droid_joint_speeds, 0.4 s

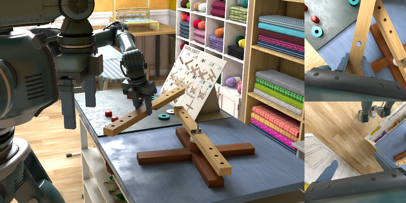R joints -8 126 29 110 -50 93 -147, 353 -326 360, 0 0 -100, 0 100 0, 110. L joints 98 60 -103 131 -103 98 139, 363 281 142, 10 31 -94, 94 -35 -1, 36. Torso joints 399. Base. Camera 614 -1028 634, -16 93 -33, 99 17 0

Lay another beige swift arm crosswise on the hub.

[0.00, 0.01, 0.01, -0.01, 0.01, 0.01, 0.00, 0.00, 0.05, -0.41, 0.07, -0.53, -0.06, -0.29, -1.10, 1.00, -0.004, 0.000, 0.000, 0.000]
